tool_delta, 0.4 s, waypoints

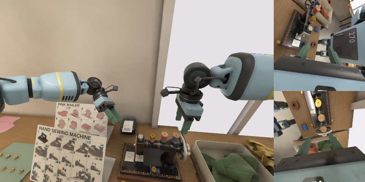R 182 291 274, 0 100 0, 10 0 100, 60. L -94 316 323, 62 62 -49, -9 -56 -82, 60. Base. Camera 1466, 0 45 89, 100 0 0

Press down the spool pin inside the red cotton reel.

R493495493500500500500 L499499500500500500500 B500500500
